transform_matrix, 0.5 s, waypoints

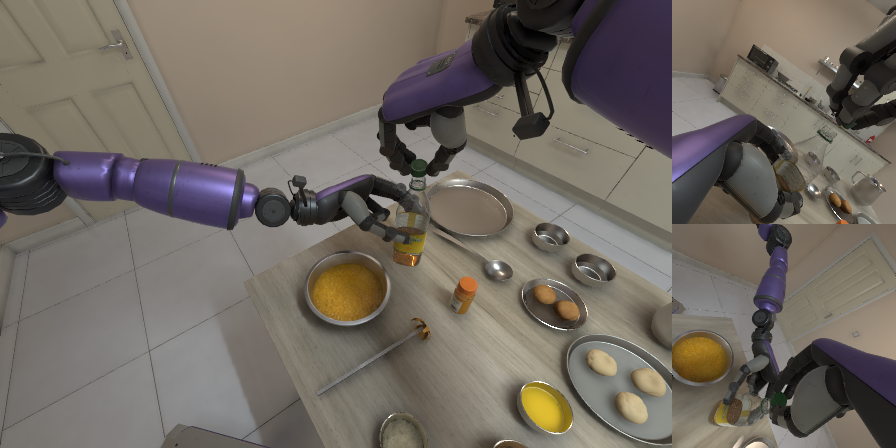R 784 -484 321, 29 -9 -95, 31 95 0, 26, tips 26 54 217, 42 105 219, 10 107 219, -18 76 98, -39 73 89. L 802 -478 130, -24 -91 -34, -97 26 0, 68, tips 26 -33 217, 41 -128 219, 10 -127 218, -18 -75 98, -39 -73 89. Camera 259 -457 679, 67 20 -72, 22 -97 -7
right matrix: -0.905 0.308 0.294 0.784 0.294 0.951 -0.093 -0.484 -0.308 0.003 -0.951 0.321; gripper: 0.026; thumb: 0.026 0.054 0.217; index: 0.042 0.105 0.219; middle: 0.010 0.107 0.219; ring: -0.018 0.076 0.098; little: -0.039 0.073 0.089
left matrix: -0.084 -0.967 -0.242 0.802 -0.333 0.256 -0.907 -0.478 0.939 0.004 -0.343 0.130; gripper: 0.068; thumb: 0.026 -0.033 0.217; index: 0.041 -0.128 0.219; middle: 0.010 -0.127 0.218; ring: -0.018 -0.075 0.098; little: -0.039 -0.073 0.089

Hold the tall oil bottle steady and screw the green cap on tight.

right matrix: -0.905 0.308 0.294 0.783 0.294 0.951 -0.093 -0.482 -0.308 0.003 -0.951 0.310; gripper: 0.011; thumb: 0.027 0.077 0.210; index: 0.040 0.092 0.214; middle: 0.010 0.095 0.214; little: -0.038 0.073 0.089
left matrix: -0.084 -0.966 -0.243 0.802 -0.333 0.257 -0.907 -0.478 0.939 0.004 -0.343 0.131; gripper: 0.054; thumb: 0.028 -0.055 0.214; index: 0.040 -0.116 0.217; middle: 0.010 -0.117 0.216; little: -0.038 -0.073 0.090
